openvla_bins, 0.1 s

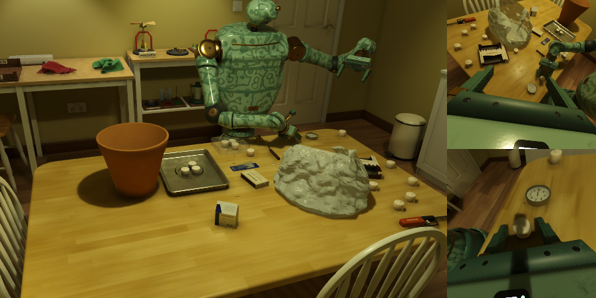R 351 -70 1987, 54 27 80, 73 32 -60, 62. L 610 -342 1898, -48 80 -36, -83 -28 49, 110. Base. Camera 810, 4 -90 -43

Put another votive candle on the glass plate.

128 128 128 128 128 128 61 128 128 128 128 128 128 255 128 128 128
